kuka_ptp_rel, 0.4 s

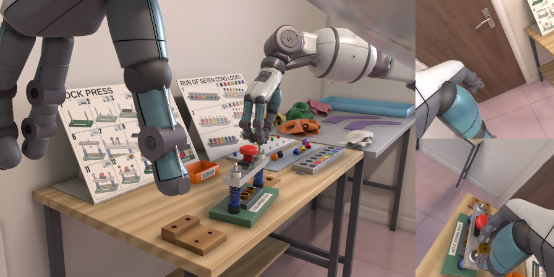R joints 130 64 -84 102 117 -70 -41, 713 -265 164, 0 0 -100, 23 97 0, 19, tips 21 39 153, 34 78 154, 8 78 154. L joints 133 85 -64 123 86 -88 37, 598 428 306, 0 0 -100, -100 0 0, 119, tips 22 14 152, 30 -130 154, 6 -130 154. Torso joints 268. Base. Camera 396 625 387, 45 -86 -24, -88 -47 2

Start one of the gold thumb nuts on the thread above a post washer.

R: PTP_REL {A1 -0.80, A2 0.04, A3 -0.02, A4 0.04, A5 -0.24, A6 0.43, A7 -0.64}
R: GRIP(3.7)
